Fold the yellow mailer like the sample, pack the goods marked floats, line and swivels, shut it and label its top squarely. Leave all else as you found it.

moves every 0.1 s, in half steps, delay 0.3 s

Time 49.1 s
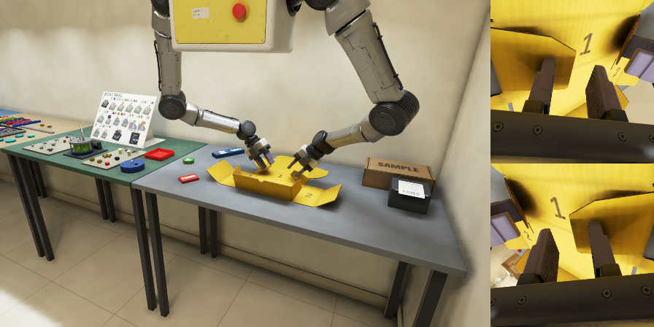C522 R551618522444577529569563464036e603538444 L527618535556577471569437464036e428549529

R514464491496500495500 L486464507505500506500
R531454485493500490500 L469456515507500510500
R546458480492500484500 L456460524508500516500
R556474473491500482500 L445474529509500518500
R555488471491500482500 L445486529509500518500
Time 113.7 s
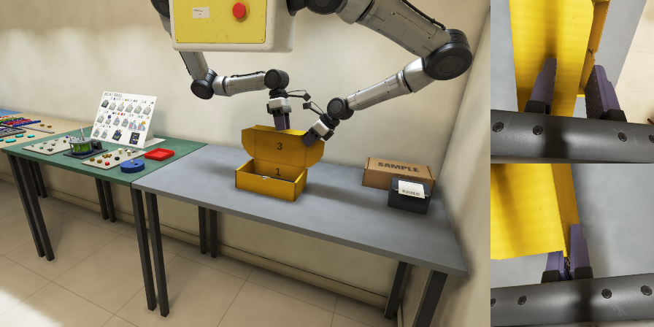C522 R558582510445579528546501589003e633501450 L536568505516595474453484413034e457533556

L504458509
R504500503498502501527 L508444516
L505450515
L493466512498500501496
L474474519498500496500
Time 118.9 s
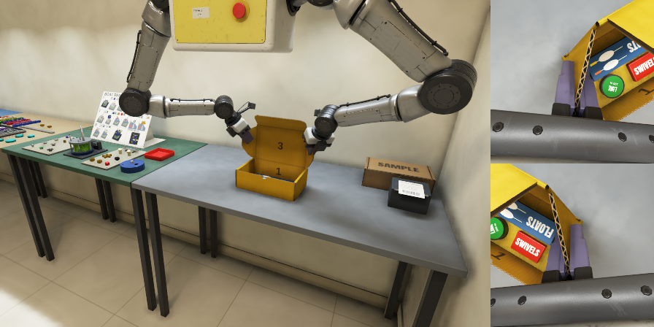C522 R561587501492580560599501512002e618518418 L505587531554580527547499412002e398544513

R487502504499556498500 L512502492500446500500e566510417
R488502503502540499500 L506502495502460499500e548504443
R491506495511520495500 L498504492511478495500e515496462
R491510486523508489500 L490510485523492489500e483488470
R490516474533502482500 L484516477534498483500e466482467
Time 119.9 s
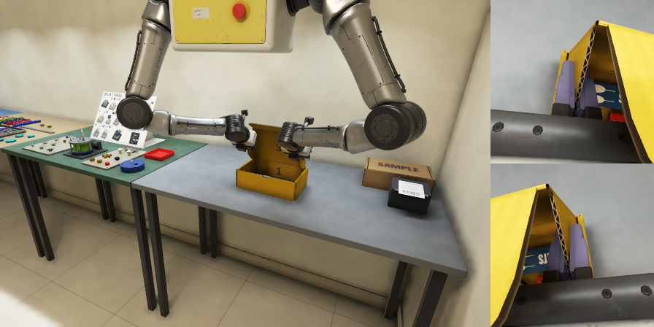C522 R554591497541555572586502450002e584538404 L506591522536556575591498458002e413547470

R492526484537502480500 L491528486537500480500
R496520491526500485500 L494520492526500485518
R500512496514500493500 L496512497514498493500
L499504498
hold
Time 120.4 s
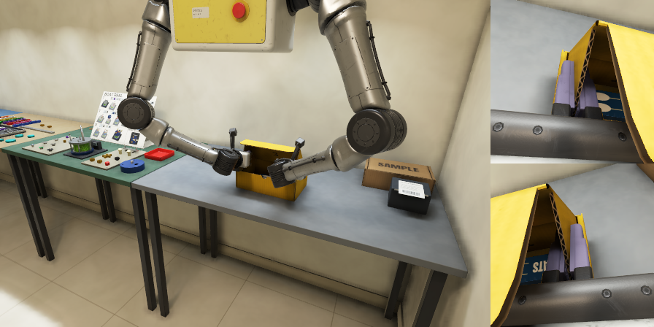C522 R551598491548515586587503451002e574541404 L503598516544515589590497456002e413548474

hold
hold
L499500498
L494498487
L487496473500502500500
L476492450499504503500
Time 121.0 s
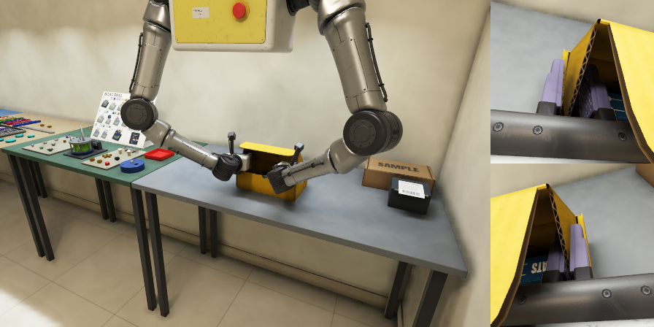C522 R551599491549511587587503451002e573542406 L503599516543511590590497457020e415549475

L471486430497508508540
L473474422493516519540
L477462420489526532540
L482452422486538545540
L486448425483544553540
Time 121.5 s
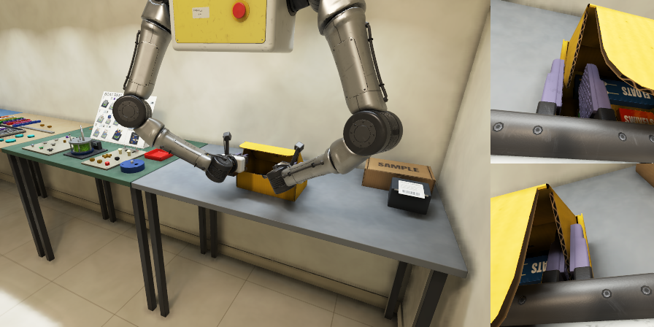C522 R551599491549511587587503451002e573542406 L499597506546513588589499454020e409546471

L489448432483546553540
L491448435486544549540e454452473
L497454453487542546534e467490525
L503462470484542550500e488520557
L515472495483544553500e516538557
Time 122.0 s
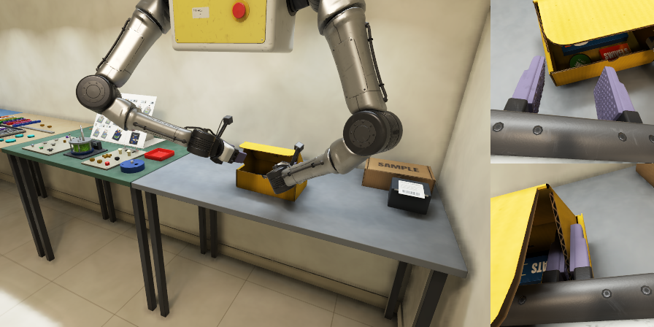C522 R551599491549511587587503451002e573542406 L494585485560546565563522426060e391531460

L531480523484546554500e553558554
L543486548483548557500e591578560
L552490566481550558500e624588569
L555492573481550558500e650580576
L557492572482548555500e661564580
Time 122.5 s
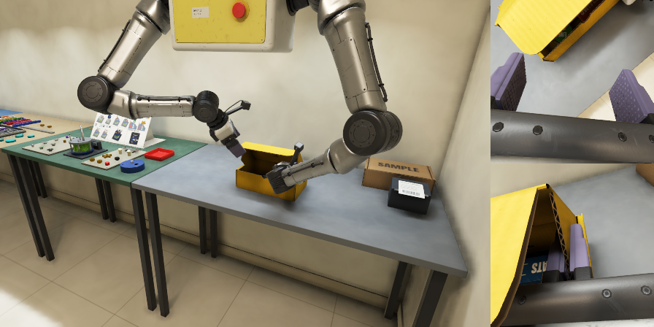C522 R551599491549511587587504451002e573542406 L496575480550580533515529406094e391536470

L557496563484540550500
L558506546488530539500e627522543
L552514524492520524500e595506490
L537518507496508511500e557500470
L521514497500502504500
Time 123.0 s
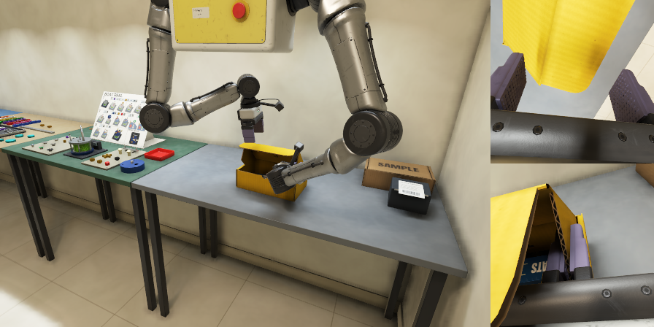C522 R551599491549511587587503451002e573543405 L510572497511599504462508408094e429555489

L508506498
L503502501
hold
hold
L504514505499498498500
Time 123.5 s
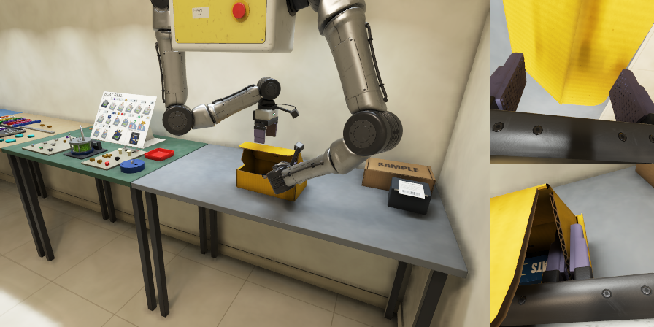C522 R551599491549511587587503451002e573543405 L519576500499600500453499412094e443555487

L506526508
L503534505502498499500
R500500500502500499518 L500532500
L498520496500500500500
hold
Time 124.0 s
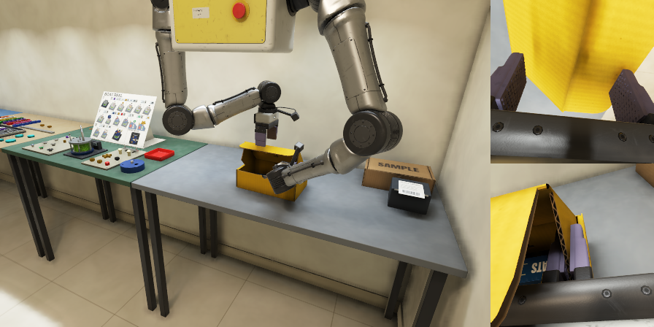C522 R551599491549511587587503451002e573543405 L520579501500600500454500411094e443555487

hold
hold
hold
R496500497
R490498485
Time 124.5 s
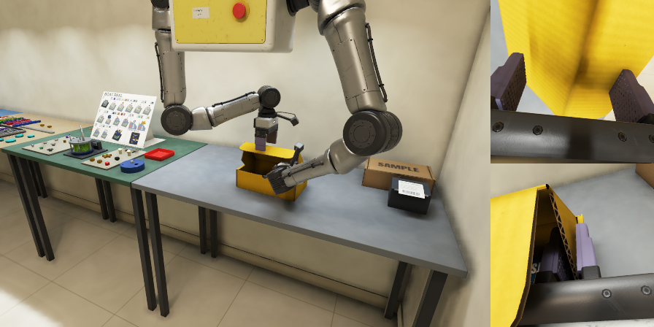C522 R551599491549510587587503451016e573543406 L520583501500600500454500411094e441555487

R483496468498500501500
R477494444496498500500
R481494429493492499480 L500502500
R508496429481482498500
R540500445469472495500
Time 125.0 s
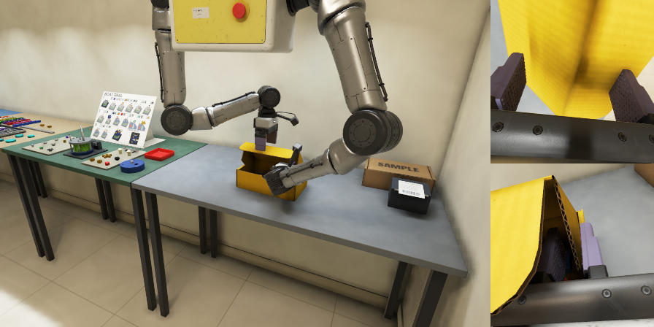C522 R548599487549511587587503451020e572542404 L520583501500600500454500411094e441555487

R559506469458462491500
R558508492451456490500
R545508514449452491500e603440519
R534510528446450490500e593450535
R526508532451454490500e576460543
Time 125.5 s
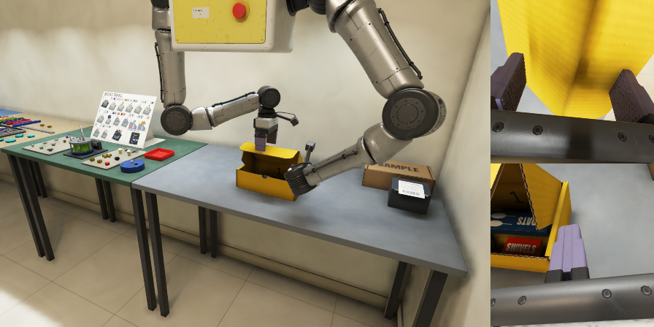C522 R555599472527534590596489475000e587529395 L520583500500600500454500411094e441555487

R521506530454458493500e569466551
R520506528457460494500e566472564
R521506530459462493500e563476576
R521504530459464493500
R517504534459464493500
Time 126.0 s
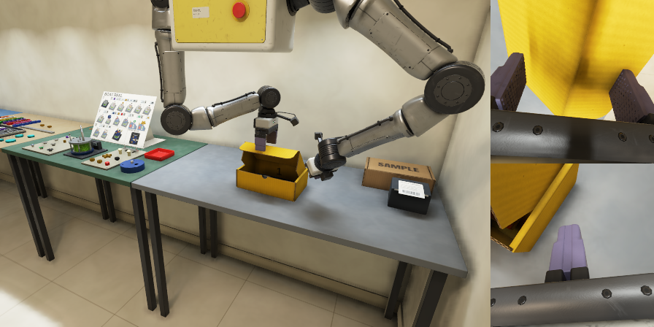C522 R564601479496571570595481525000e611516404 L520583501500600500454500411094e441555487

R514502542459464493500
R514500547459466493500
R514500553456462492500
R512498561454458491500
R512496570451456490500
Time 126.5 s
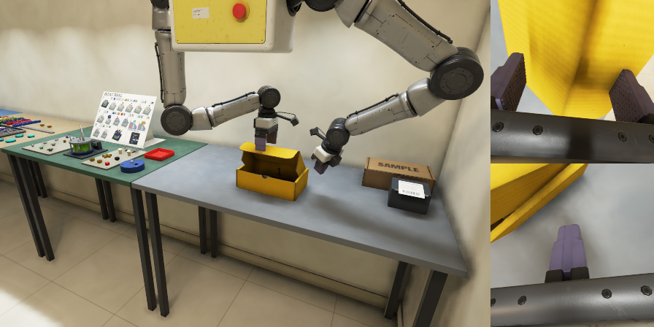C522 R568601489482592536579492560000e626511427 L520583501500600500454500411094e441555487

R509496573449456491500
R486496573459464493500
R456498570473476495500
R428504562486488498500
R412508561e438530583
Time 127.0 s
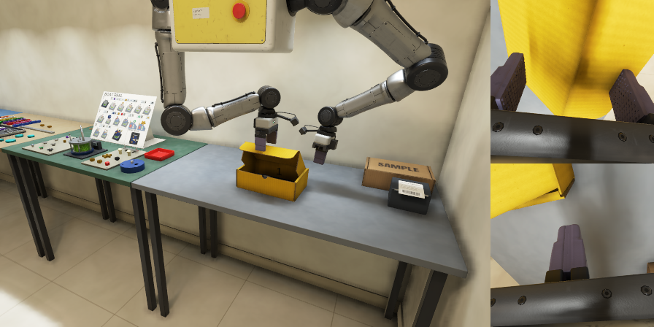C522 R572600507485598487551519584000e628509462 L520583501500600500454500411094e441555487

R406508559
R409508555500500500500
R423508544
R447504532
R473502518
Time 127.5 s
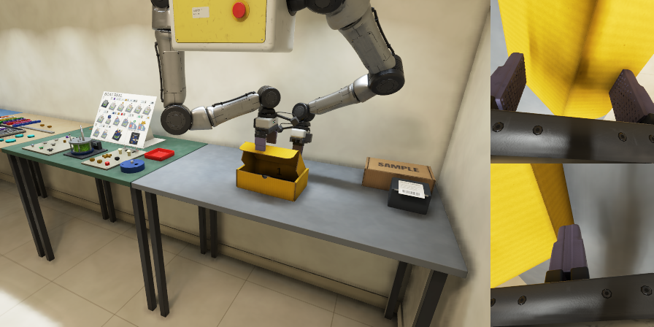C522 R551602524488597477544526586000e613516487 L520583501500600500454500411094e441555487

hold
R498500501
hold
hold
hold
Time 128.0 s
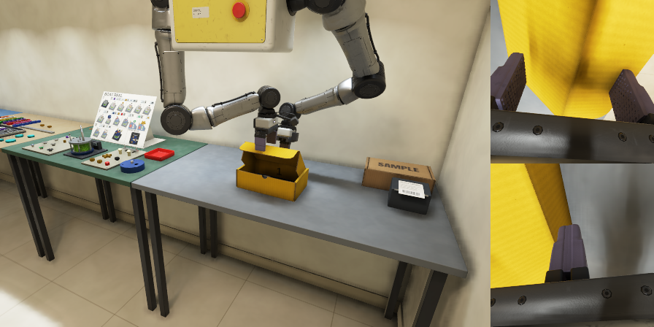C522 R541603530488597477544526586000e603520495 L520583501500600500454500411094e441555487

hold
R502498499
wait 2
R500502500
R498512496
R496522491
R493536486
R491548482 L500502500
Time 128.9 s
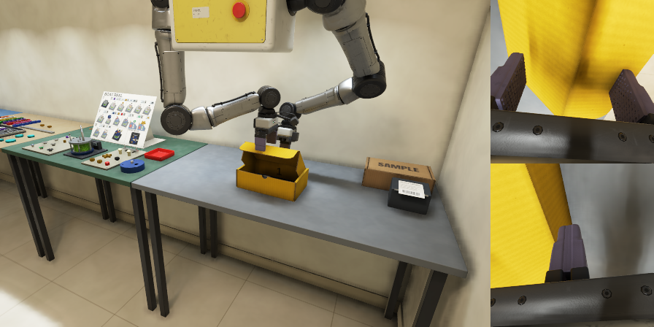C522 R541602530487597477544526586000e603520495 L520583501500600500454500411094e441555487

R490544480 L499512498
R491532482 L498522496500500500496
R494518487 L498532496
R496510491 L500540500502500499488
L503540505
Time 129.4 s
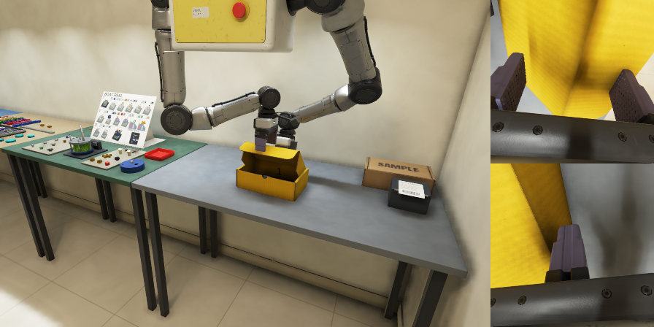C522 R539612526487596477544526586000e600525493 L520584501500600500454500411094e441555487

L504534509504500498491
L503528510509500496500
L503526510513500494497
L503526510516500492500
L503524510518500491497
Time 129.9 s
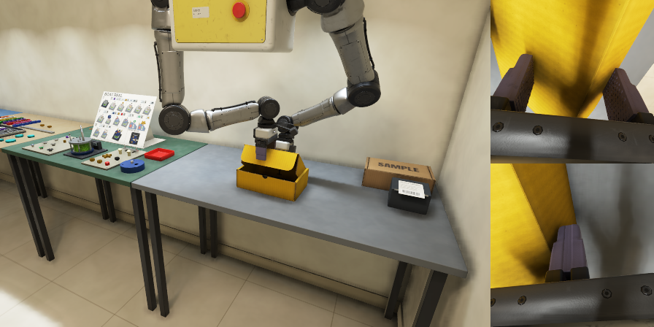C522 R538615524487597477544526586000e598527492 L520593501501600500454501411074e440555488

L502520504520500490500
L500522500520500490500
L498524496520500490500
L496524495516500492511
L493520490
